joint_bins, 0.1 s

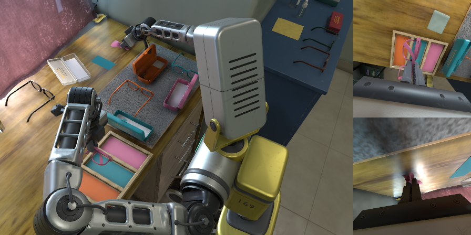R joints 90 51 -108 48 -78 37 1, 667 -491 17, 65 -5 -76, 8 100 0, 2. L joints 125 34 -107 104 -61 87 -120, 400 121 171, 0 0 -100, -8 -100 0, 6. Torso joints 236. Base. Camera 33 500 961, 19 -59 -78, -90 -42 10

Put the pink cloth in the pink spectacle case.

130 129 127 130 127 129 129 10 128 128 128 128 128 128 128 0 128 128 128 128
